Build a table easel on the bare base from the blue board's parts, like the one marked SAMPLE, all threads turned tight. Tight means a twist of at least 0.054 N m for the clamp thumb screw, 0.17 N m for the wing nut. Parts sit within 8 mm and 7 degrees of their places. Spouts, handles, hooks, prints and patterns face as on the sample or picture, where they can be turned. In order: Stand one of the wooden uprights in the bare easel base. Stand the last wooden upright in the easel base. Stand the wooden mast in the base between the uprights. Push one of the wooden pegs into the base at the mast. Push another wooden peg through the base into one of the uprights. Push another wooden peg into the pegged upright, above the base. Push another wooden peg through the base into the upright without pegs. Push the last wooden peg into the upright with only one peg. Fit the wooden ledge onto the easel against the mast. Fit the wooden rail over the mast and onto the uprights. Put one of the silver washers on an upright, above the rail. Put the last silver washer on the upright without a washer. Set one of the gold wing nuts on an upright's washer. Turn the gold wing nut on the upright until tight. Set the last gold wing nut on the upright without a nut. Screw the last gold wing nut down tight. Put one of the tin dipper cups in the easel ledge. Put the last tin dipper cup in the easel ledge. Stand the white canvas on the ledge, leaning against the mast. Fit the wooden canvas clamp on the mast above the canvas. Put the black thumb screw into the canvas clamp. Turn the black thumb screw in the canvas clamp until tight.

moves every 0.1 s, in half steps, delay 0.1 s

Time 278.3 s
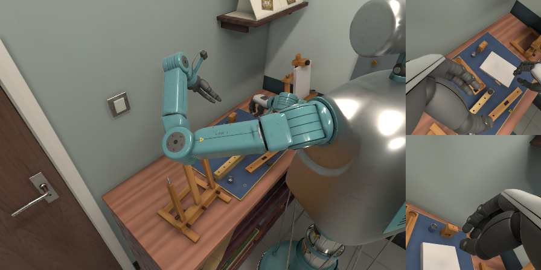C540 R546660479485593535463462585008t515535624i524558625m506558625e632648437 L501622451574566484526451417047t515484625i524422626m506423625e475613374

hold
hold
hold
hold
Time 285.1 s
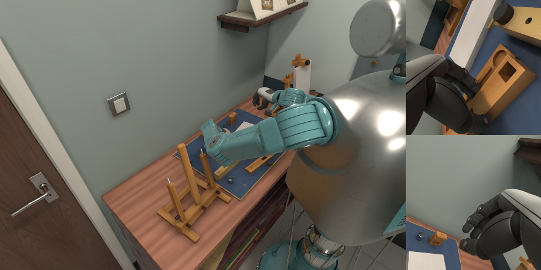C540 R549651479483589541464455582008t515535624i524558625m506558625e636644445 L508716491483596524426504433036t515484625i524435626m507430625e505643401

Lt502478496i499509497m499509497
Lt503471493i498512496m499512496
Lt502473493i498513496m500508497
Li498515496m500509497
hold
L500502500500500502500
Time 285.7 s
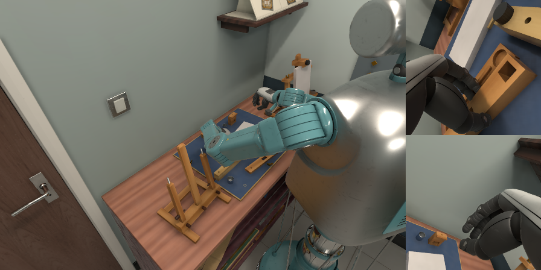C540 R549651479483589541464455582008t515535624i524558625m506558625e636644445 L508716490483596524426504433031t515480624i524435626m507434624e505643400

hold
hold
L500496500
L500484500
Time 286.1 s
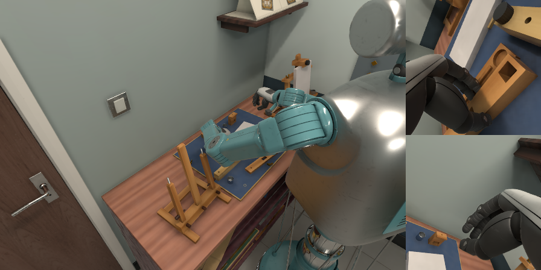C540 R549651479483589541464455582008t515535624i524558625m506558625e636644445 L508716490483595524426504433031t515480624i525435626m507434625e505643400

L500466502
L500448502
L502438502
L504434502
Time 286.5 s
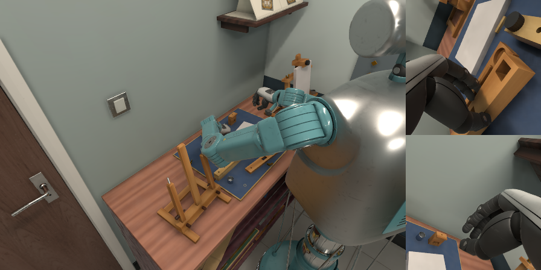C540 R549651479483589541464455582008t515535624i524558625m506558625e636644445 L508709491482595524426503433030t514479624i525434627m507434624e501641398

L519424513498500502500t504476494i497517494
L535414522496502506500
L546408531496502508500
L548410531496502508500
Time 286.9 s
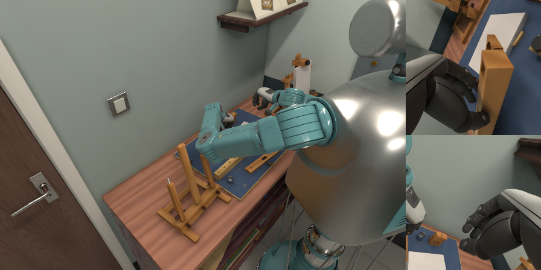C540 R549651479483589541464455582008t515535624i524558625m506558625e636644445 L512692494480595522425500434025t513477624i526433627m506441622e497636398

L550408531498502506500t505480495i495519494e502464540
L550408531498502506500e507462546
L550406531496502508500
L550408531496502508500
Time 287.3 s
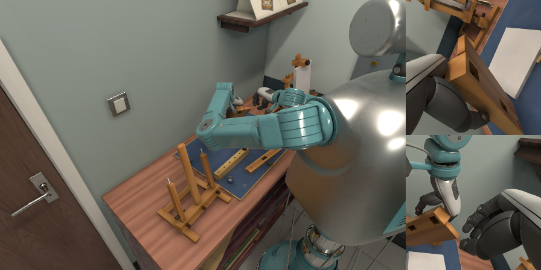C540 R549651479483589541464455582008t515535624i524558625m506558625e636644445 L523673500475594521425494435024t514477624i525432627m506442621e497629406

L550408531496502506500
L550410531496502506500
L550408531496502508500t506480494i497520493
L550408531496502508500
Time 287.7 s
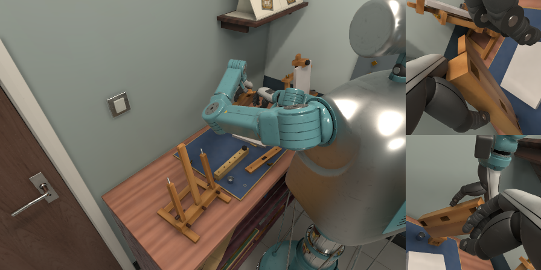C540 R549651479483589541464455582008t515535624i524558625m506558625e636644445 L533654507470594518424488436024t514477624i524432627m506442621e503621418

L550408531496502508500
L548410531496502508500
L546412529498502508500
L544420525498502506500t503481495
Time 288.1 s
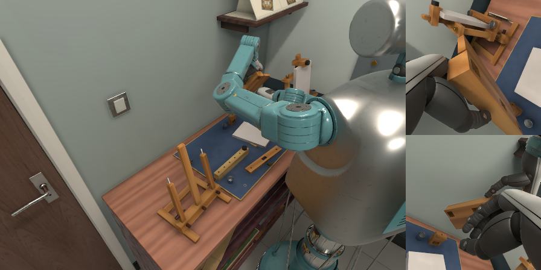C540 R549651479483589541464455582008t515535624i524558625m506558625e636644445 L543635513464592516424482437024t516476624i524431627m506442621e513608429

L533440520498502506500
L521462513
L508482506
L502492502
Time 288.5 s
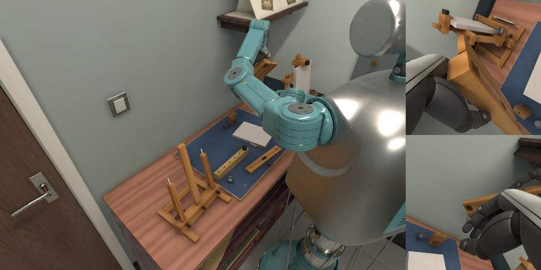C540 R549651479483589541464455582008t515535624i524558625m506558625e636644445 L549624517461591516424478438024t516476624i524431626m506442621e522598435

hold
hold
hold
B497503497
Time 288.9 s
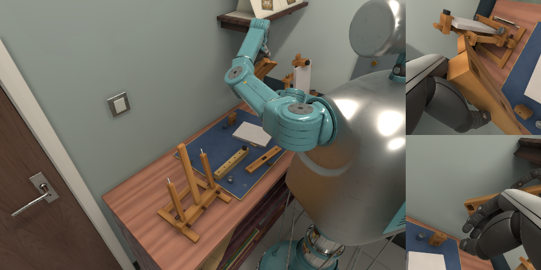C540 R549651479483589541464455582008t515535624i524558625m506558625e636644445 L549624517461591516424478438024t516476624i524431626m506442621e523597435

B491509493
B485515487
B479521482
B474526477
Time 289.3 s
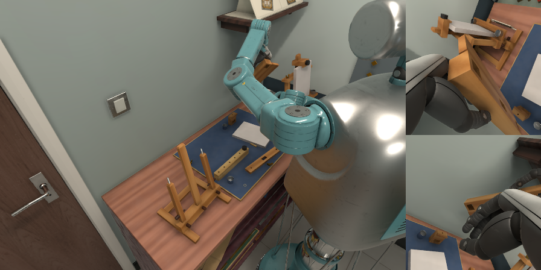C540 R549651475484590542466455583008t515535624i524558625m506558625e635644440 L550624513462591517423478441024t516476624i524431626m506442621e522597432

B469531473
B465536469
B461540465
B458543462
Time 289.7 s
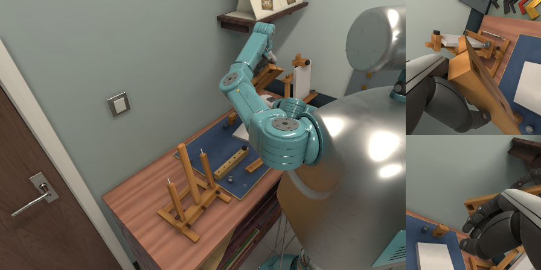C540 R548651462487590543473455585008t515535624i524558625m506558625e631644421 L553624500463591520418478448024t516476624i524431626m506442621e518597423

B455546460
L500498498 B453548458
B452550457
B452550457
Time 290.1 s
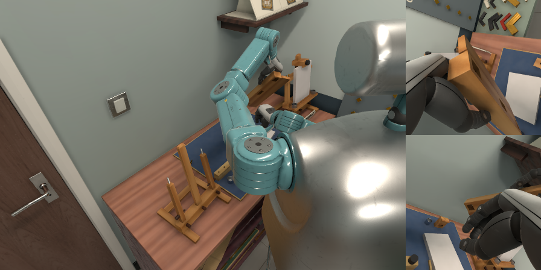C540 R545651444493589544484455588008t515535624i524558625m506558625e622644394 L554624481466591525412478458024t516476624i524431626m506442621e510597409

B453550457
B454548458
B456546460
B458543462
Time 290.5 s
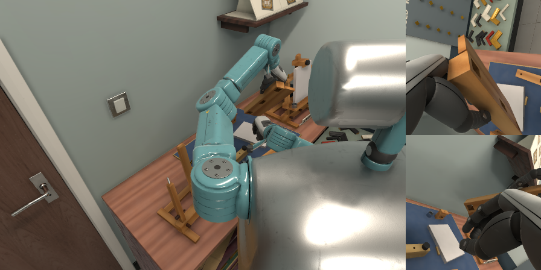C540 R539651426499589545496455589008t515535624i524558625m506558625e609644366 L553624461470591529407478470024t516476624i524431626m506442621e500597396

B461540465
B465536469
B469532473
B474526477
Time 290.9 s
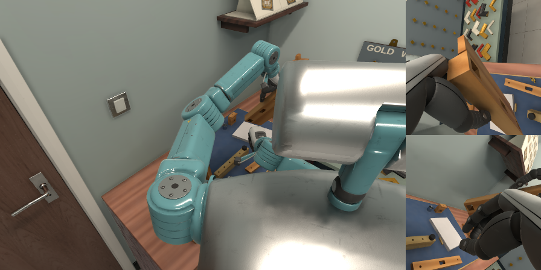C540 R533651412504589545505455589008t515535624i524558625m506558625e596644344 L550624446473591532404479480024t516476624i524431626m506442621e490597386

B480520481
Lt502481495i497521493 B485515486
B491509492
hold
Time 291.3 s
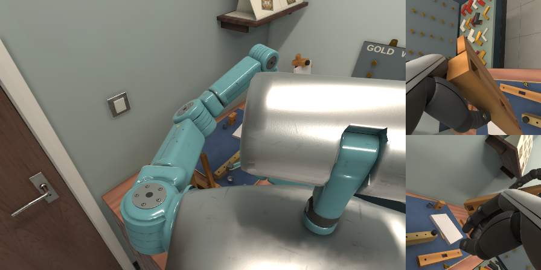C540 R530651406506589544510455589008t515535624i524558625m506558625e587644333 L549624439475591533403479485024t515476624i524431626m506442621e485597381

hold
hold
hold
hold
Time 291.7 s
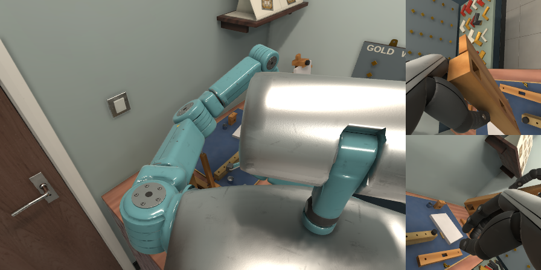C540 R530651406506590544510455589008t515535624i524558625m506558625e587644332 L549624439475591533403478485024t514476624i524432626m506442621e484597381

R494500494502494500500 L484496497498504498500
R491502488504488500500e524496503 L466496496494508496500
R485506481508478502500e542494503 L436494494490514493500
R478506471512470501500e548500495 L409492489485520489500
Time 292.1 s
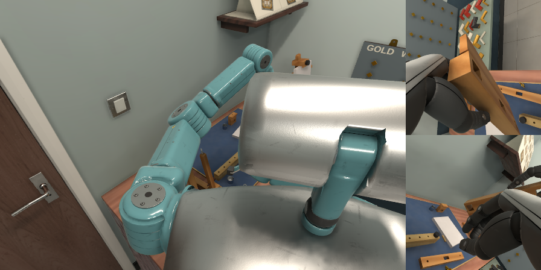C540 R528651404503588547505453588008t515535624i524558625m506558625e589644332 L544624438478592532403480490024t514476624i524432626m506442621e481598382

R476508463512464501500 L393490488483524487500
R476508459512462501500 L387490487481524487500
R478508459514462501500 L387492487481526487500t505481495i497521493
R480508459514464501500 L387492487481526487500
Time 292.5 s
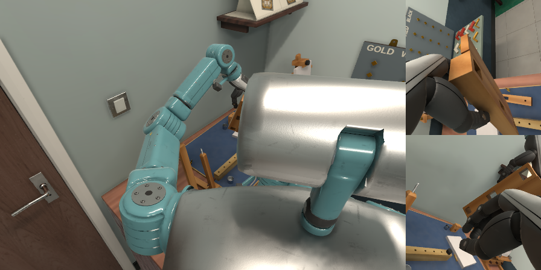C540 R523653397489584554483445582008t515535624i524558625m506558625e599645330 L522622435491597523401489508024t514476624i524432626m506442621e463603382

R480508461512464501500 L387492485483526487500
R478508461512464501500 L390494476485526487500
R480508461514464503500 L399502458491526487500
R480510459514464503500 L408506441497524484500
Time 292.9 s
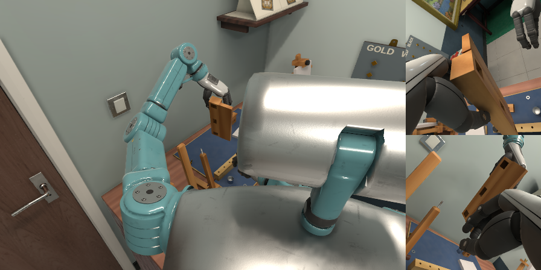C540 R517654389474578557463438569008t515535624i524558625m506558625e608645326 L499622431505599513404501528024t515477624i525432626m506442621e450604379

R480508461512464501500 L412510431501524484500
R480508465512466501500 L414512427503524484500e404524442
R486506475510474501500 L415514425503524484500e400508434
R491504483506484502500 L415512425503526484500e410504429
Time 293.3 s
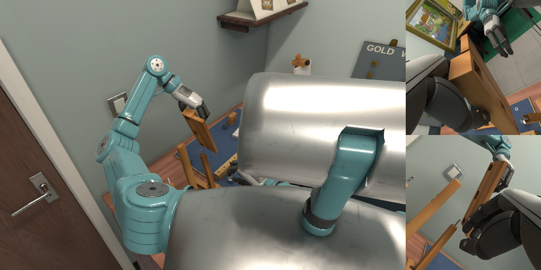C540 R513656381459572556449431551008t515535624i524558625m506558625e615645323 L481624416518597513411511544024t515477624i525432626m506442621e431611369

L417512427503524484500
R500500498500498500500 L424512432501522484500
L443510449501518488500
R500500500 L464506468500512494500
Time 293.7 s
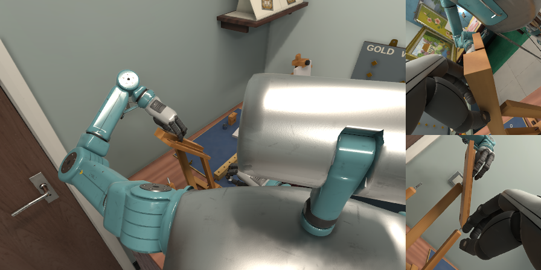C540 R512656379456571555446430547008t515535624i524558625m506558625e617645322 L465627402532594512421519559024t515477624i525432626m506442621e414612354

L485502483t506481495i496522493
L496498494498502500500
hold
hold
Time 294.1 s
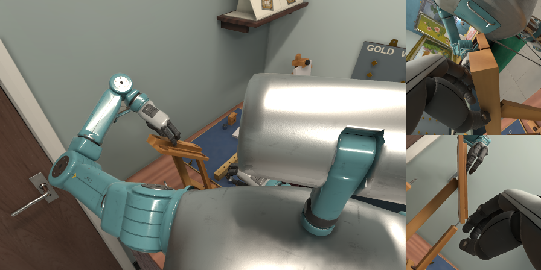C540 R512656379456571555446430548008t515535624i524558625m506558625e617645322 L462627399534593511424521562024t515477624i525432626m506442621e410611350

L498498498
L498494498
L498488500
L498484502
L498482502
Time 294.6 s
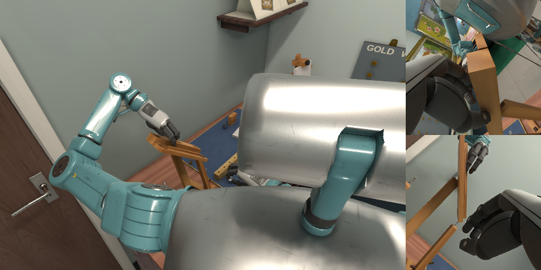C540 R512656379456571555446430548008t515535624i524558625m506558625e616645322 L462626399534594510424521562024t515477624i525432626m506442621e410611351

L498480502
L498476504
L500474506
L500472506e503480510
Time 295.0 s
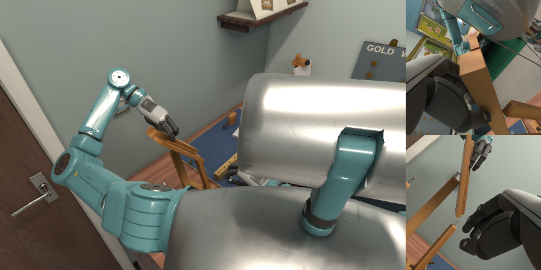C540 R512656379456571555446430548008t515535624i524558625m506558625e616645322 L462622400534594510424521562025t516477624i525432626m506442621e411610352

L498470506e500476508
L498466508e505482510
L500468508e509488513
L505466510e509484513
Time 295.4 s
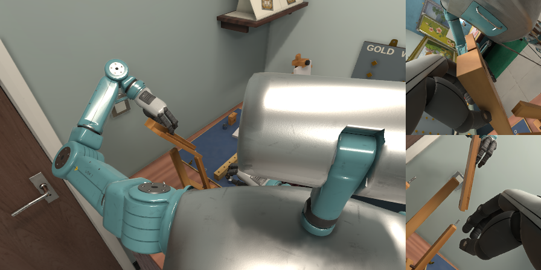C540 R512656379456571555446430548008t515535624i524558625m506558625e616644322 L462616401534594510424521562025t517477624i525432626m506442621e412606355

L507466510e509478515
L511464511e513480517
L515464513e515480519
L515464513e515478519
